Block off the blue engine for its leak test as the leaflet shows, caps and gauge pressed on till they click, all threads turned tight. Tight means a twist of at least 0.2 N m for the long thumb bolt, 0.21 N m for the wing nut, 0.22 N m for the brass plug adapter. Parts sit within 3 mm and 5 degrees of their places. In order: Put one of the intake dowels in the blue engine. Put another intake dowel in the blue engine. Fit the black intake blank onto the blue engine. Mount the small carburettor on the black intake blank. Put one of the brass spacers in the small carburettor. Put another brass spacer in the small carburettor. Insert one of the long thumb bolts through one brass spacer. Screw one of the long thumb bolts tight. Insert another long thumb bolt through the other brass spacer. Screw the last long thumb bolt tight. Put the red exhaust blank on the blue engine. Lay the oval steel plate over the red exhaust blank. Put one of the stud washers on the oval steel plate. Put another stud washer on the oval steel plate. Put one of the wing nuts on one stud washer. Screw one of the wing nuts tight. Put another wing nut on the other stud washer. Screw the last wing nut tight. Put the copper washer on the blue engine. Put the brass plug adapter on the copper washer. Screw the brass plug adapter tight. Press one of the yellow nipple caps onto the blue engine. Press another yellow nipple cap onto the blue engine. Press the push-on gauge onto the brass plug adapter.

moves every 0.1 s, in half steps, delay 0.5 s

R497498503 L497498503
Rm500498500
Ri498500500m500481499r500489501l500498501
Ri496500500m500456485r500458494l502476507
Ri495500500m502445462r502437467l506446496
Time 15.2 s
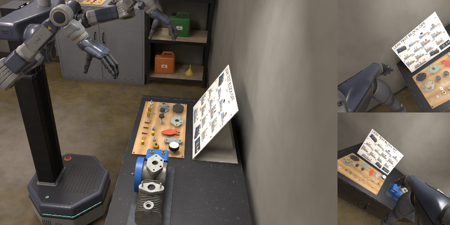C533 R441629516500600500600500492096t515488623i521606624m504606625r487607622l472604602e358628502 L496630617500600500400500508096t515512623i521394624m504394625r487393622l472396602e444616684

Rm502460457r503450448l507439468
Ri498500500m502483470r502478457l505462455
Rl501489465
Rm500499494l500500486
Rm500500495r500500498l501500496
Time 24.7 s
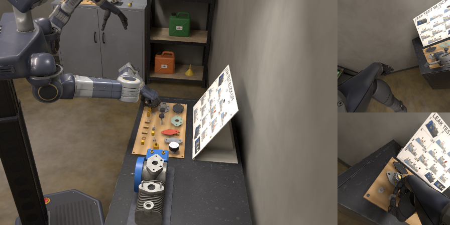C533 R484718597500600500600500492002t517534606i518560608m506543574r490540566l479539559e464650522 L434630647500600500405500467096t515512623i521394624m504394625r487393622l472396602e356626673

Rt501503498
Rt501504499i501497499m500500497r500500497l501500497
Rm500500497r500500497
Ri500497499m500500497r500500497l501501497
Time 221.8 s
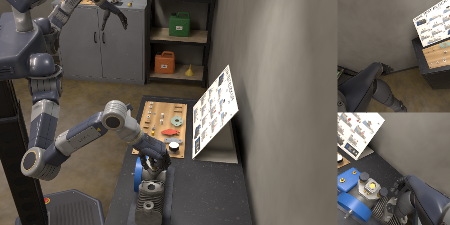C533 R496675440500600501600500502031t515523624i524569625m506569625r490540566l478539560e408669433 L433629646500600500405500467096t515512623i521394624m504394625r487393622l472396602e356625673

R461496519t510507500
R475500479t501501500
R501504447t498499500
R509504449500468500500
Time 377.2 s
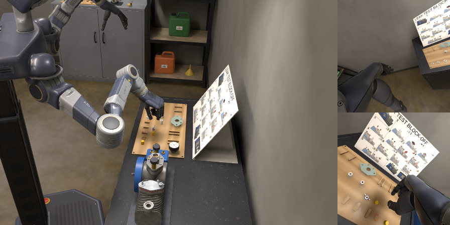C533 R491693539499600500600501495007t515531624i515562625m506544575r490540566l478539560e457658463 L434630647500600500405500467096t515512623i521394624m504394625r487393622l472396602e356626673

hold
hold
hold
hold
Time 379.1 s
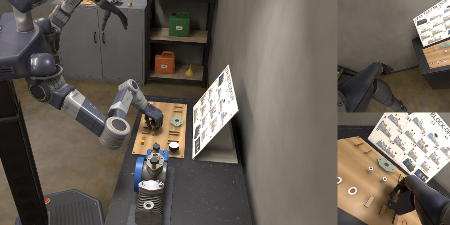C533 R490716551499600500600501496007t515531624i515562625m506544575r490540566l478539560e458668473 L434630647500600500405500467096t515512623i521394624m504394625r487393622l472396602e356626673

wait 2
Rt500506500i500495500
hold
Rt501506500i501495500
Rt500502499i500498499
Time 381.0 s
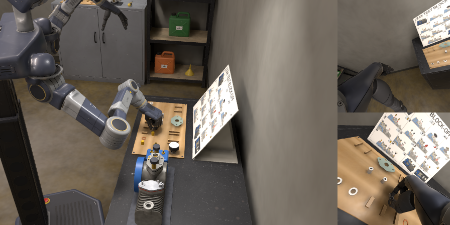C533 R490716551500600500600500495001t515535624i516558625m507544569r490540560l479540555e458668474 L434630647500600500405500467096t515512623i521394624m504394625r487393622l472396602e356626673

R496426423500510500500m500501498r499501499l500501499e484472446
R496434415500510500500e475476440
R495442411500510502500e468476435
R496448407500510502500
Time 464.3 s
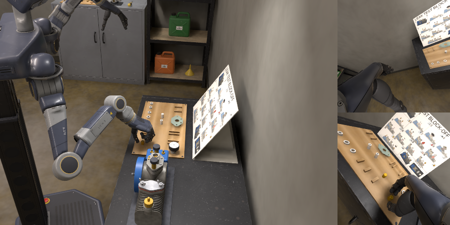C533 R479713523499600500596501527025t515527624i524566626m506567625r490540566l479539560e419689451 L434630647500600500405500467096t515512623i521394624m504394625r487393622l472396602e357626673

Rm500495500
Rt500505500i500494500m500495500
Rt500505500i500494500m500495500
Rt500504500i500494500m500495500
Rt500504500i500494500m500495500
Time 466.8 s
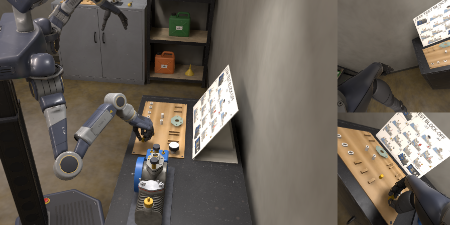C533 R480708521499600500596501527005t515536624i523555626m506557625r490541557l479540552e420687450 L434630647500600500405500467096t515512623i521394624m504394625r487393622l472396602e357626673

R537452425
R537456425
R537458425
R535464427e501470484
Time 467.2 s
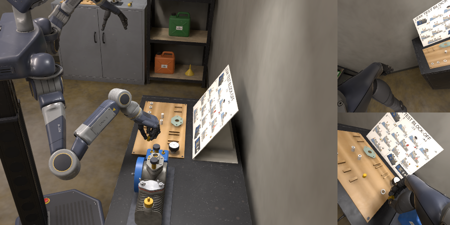C533 R487696507499600500596501527005t515536624i523555626m506557625r490542556l478541551e420679443 L434630647500600500406500467096t515512623i521394624m504394625r487393622l472396602e356626673

R527482443500502498500e497480488
R517498464t500510497r500501500
R506502482
hold
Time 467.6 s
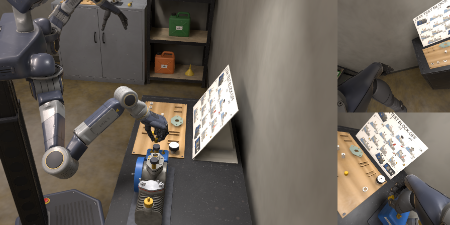C533 R496685491500600501596500528005t515536624i523555626m506557625r490542556l478542551e419672438 L434630647500600500405500467096t515512623i521394624m504394625r487393622l472396602e357626673

hold
hold
hold
hold
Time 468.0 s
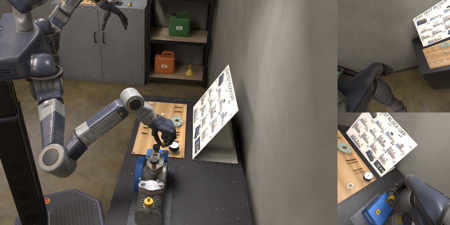C533 R502681479500600501596500527005t515536624i523555626m506557625r490542556l478542551e419668435 L434630647500600500405500467096t515512623i521394624m504394625r487393622l472396602e357626673

R496500501
hold
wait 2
R498506502
R498512502
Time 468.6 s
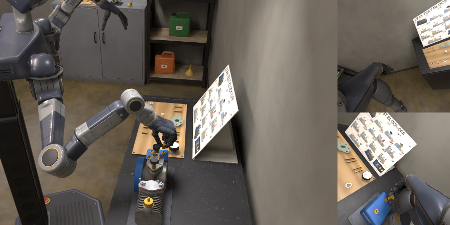C533 R502681478501600501596499527005t515536624i523555626m506557625r490543556l478542551e419669435 L434630647500600500405500467096t515512623i521394624m504394625r487393622l472396602e357626673

R498512502
R498508500
hold
hold
hold
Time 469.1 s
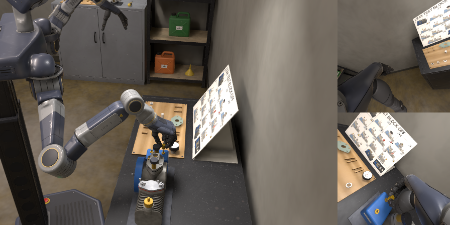C533 R502682478501600501596499527005t515536624i523555626m506557625r490543556l478542551e418669436 L434630647500600500405500467096t515512623i521394624m504394625r487393622l472396602e357626673

R498500498500498498500
R498502498
R498504498
R498504500
R498504500
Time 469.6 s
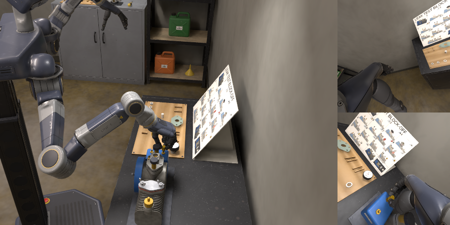C533 R502684479501600501596499527005t515536624i523555626m506557625r490543556l478542551e418670436 L434630647500600500405500467096t515512623i521394624m504394625r487393622l472396602e357626673

hold
R498502498
R498504498
hold
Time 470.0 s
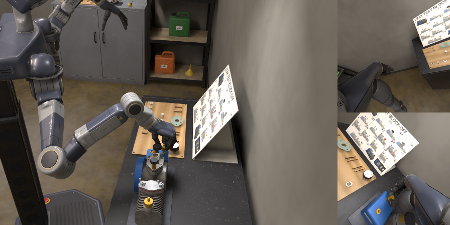C533 R502685478501600500596499528005t515536624i523555626m506557625r490543556l478542551e417671436 L434630647500600500405500467096t515512623i521394624m504394625r487393622l472396602e357626673

R498502500
R498502500
R498504500
R498504498
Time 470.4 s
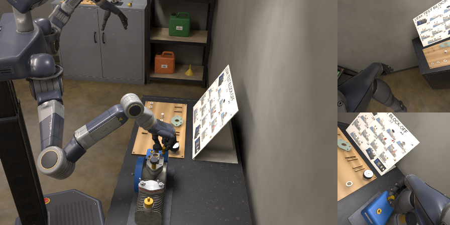C533 R502686478501600500596499528005t515536624i523555626m506557625r490543556l478542551e417672436 L434630647500600500405500467096t515512623i521394624m504394625r487393622l472396602e357626673

R498504498
hold
hold
hold
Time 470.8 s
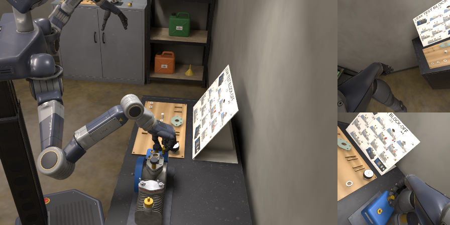C533 R502686479501600500596499528005t515536624i523555626m506557625r490543556l478542551e417672437 L434630647500600500405500467096t515512623i521394624m504394625r487393622l472396602e357626673

R498504500
hold
hold
Rt500512496i499493497m500493496
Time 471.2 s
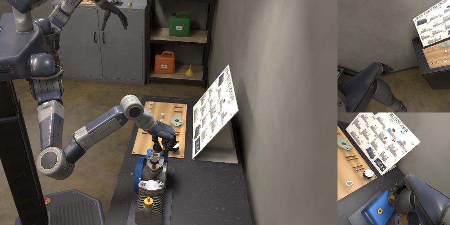C533 R502687478502600500596498528005t515536624i523555625m506557625r490543556l478542551e416673437 L434630647500600500405500467096t515512623i521394624m504394625r487393622l472396602e357626673

R498508498t501518494i498490496m500490495
R498510498t502519493
R498510498
R498512500t502519493
hold
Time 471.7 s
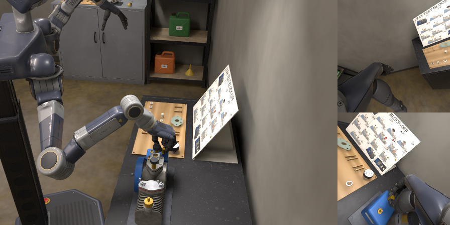C533 R502687479502600500596498528005t515536624i523555625m506557625r490543556l478542551e416673437 L434630647500600500405500467096t515512623i521394624m504394625r487393622l472396602e357626673

R500512500
R500514500
hold
hold
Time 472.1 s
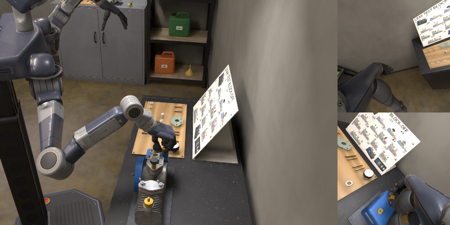C533 R502687478502600500596498527004t515536624i524554625m506556624r490543556l478542551e416673437 L433630647500600500405500467096t515512623i521394624m504394625r487393622l472396602e357626673

hold
R498514498
hold
hold
hold
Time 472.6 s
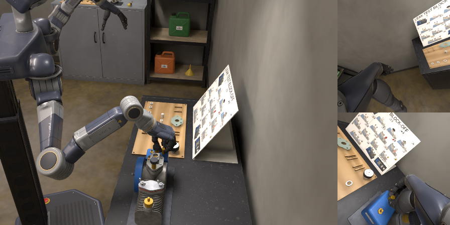C533 R502688479502600500596498527004t514536624i523553625m506556624r490543556l478542551e416674437 L433630647500600500405500467096t515512623i521394624m504394625r487393622l472396602e357626673

R500498498t501515495i499494498m500494498
R500496500t500505498i500498499m500498499
R500498500t500499500i500501500m500501500
R498496500t500498500i500502500m500502500
Rt500498500i500503500m500503500
R498494500t500497500i500504500m500504500
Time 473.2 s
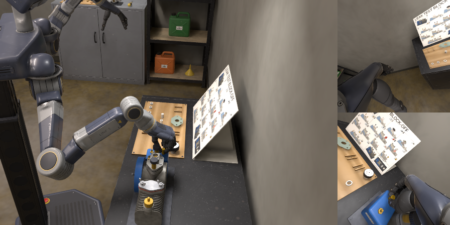C533 R502688478502600500596498527004t515536624i523553625m506556624r490543556l478542551e416674437 L433630647500600500405500467096t515512623i521394624m504394625r487393622l472396602e357626673

R498490498t500494500i500509500m500507500r500499502l500500503
R498490498t500496500m500505501r500498506l500499503
R498494500r500499504l501498506
Rl500499504
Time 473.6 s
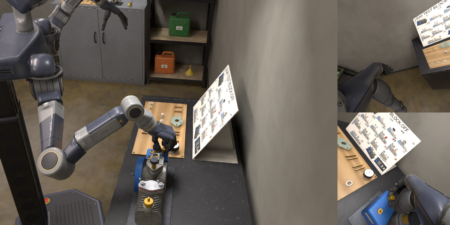C533 R502688479501600500596499528008t515533624i524555625m506558624r490543556l478542551e417673437 L434630647500600500405500467096t515512623i521394624m504394625r487393622l472396602e357626673

Rr500500502l500500503
Rl500500502
R498498500500498500500t501499500i500502500m500502500r500500502
R496496501500490500500r500500502
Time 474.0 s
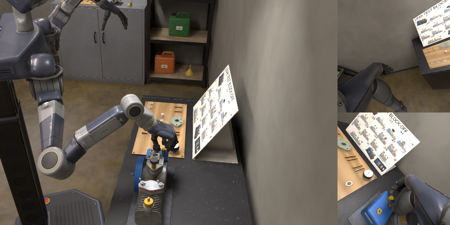C533 R502686478501600500596499528020t514528624i524563625m506564625r490542559l478541553e417672437 L434630647500600500405500467096t515512623i521394624m504394625r487393622l472396602e357626673

R495492507498480500500r500500502l501500501
R492494528500474500500r500500502
R487500554500472500500
R482512578500474500500r500499501l500499501e521504512
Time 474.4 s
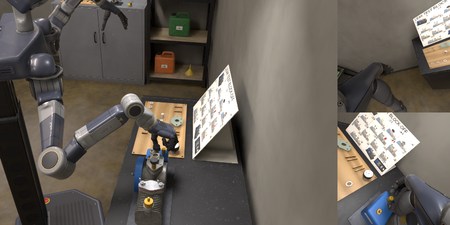C533 R502686479501600500596499528022t514528624i524565625m506565625r490541562l478540558e417672437 L434630647500600500405500467096t515512623i521394624m504394625r487393622l472396602e357626673

R477520595500474500500r500499501e526508517
R476528599500474500500e527514521
R478532599500474500500e530516526
R478534597500474500500e533516528
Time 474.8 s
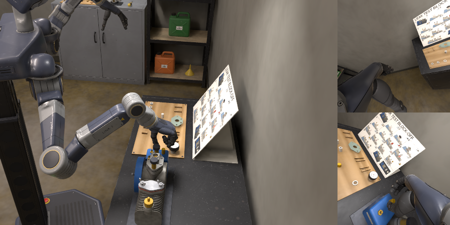C533 R501685483501600500591499542025t515527624i524567625m506567625r490541565l479540559e418672437 L434630647500600500405500467096t515512623i521394624m504394625r487393622l472396602e357626673

R477536595500474500500e533516530
R477540595500474500500e534516534
R479542593500474500500e535516538
R479546591502474502500e531518540
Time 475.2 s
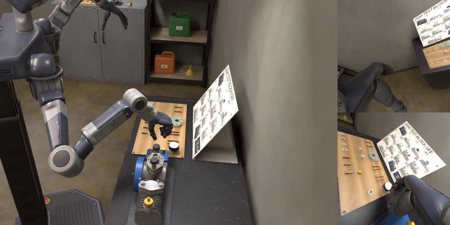C533 R497690503501600500581500559025t515527624i524567625m506567625r490540566l479539560e424673440 L434630647500600500405500467096t515512623i521394624m504394625r487393622l472396602e357626673

R481548584502476500500e527518539
R486540558500484500500
R490530531
R494516511
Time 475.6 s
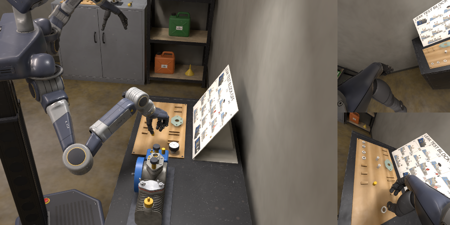C533 R493699524500600499567500574025t515527624i524567625m506567625r490540566l479539560e431677447 L434630647500600500405500467096t515512623i521394624m504394625r487393622l472396602e357626673

hold
hold
hold
hold
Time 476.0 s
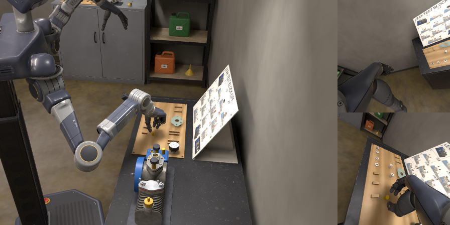C533 R490708540500600499556501583025t515527624i524567625m506567625r490540566l479539560e437680455 L434630647500600500405500467096t515512623i521394624m504394625r487393622l472396602e357626673

hold
R500498498
R499498496
hold
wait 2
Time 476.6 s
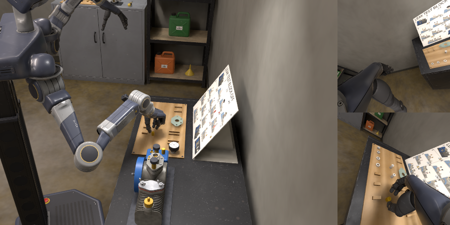C533 R489709541500600500556501583025t515527624i524567625m506567625r490540566l479539560e437681456 L434630647500600500405500467096t515512623i521394624m504394625r487393622l472396602e357626673

R500514500
R500526500
R498524498
R498514498
R498506498
hold
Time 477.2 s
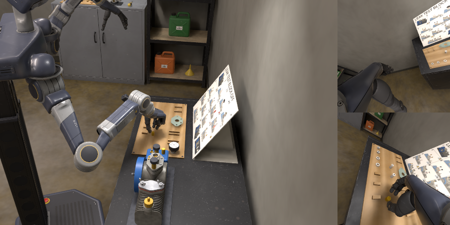C533 R490709540500600500556500583025t515527624i524567625m506567625r490540566l479539560e437681455 L434630647500600500405500467096t515512623i521394624m504394625r487393622l472396602e357626673

hold
Rt500503500i500497500m500496500
Rt500504500i500496500m500495500
Rt500504500m500495500
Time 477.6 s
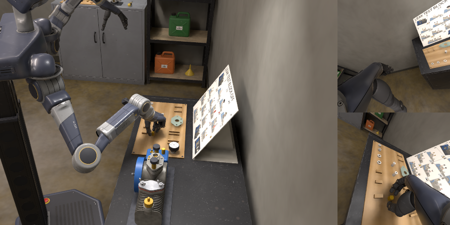C533 R490714540500600500556501583025t515527624i524567625m506567625r490540566l479539560e435683456 L434630647500600500405500467096t515512623i521394624m504394625r487393622l472396602e357626673

Rt500504500i500496500m500495500
Rt500503500i500496500m500495500
Rt499504500i500496500m500495500
Rt499504500i500496500m500495500
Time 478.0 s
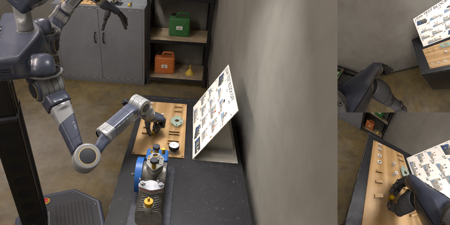C533 R490714540500600500556501583022t515529624i524565625m506565625r490540566l479539560e435684456 L434630647500600500405500467096t515512623i521394624m504394625r487393622l472396602e357626673

Rt500502500i500496500m500497500
Rt500499500i500496500m500500499
Ri499495500
Rt500506499i499499500m500497499l500500499
